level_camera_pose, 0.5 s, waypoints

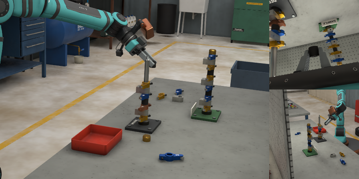R 92 382 1820, 73 64 -24, 32 0 95, 26. Camera 615, 1 26 96, 100 -5 0
R523595705573564476532500595026

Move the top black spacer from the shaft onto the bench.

R530631739573564476531500595000
